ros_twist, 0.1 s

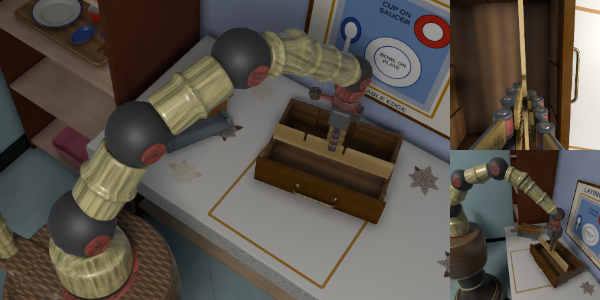R 659 -319 169, 0 0 -100, -100 -8 -1, 4. Base. Camera -355 -478 1471, 53 25 -81, 46 -88 3

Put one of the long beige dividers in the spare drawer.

twist: {linear: {x: 0.005, y: 0.004, z: -0.047}, angular: {x: -0.02, y: 0.04, z: -0.04}}
gripper: {position: 0.000}
cmd_vel: {linear: {x: 0.000, y: 0.000}, angular: {z: 0.00}}
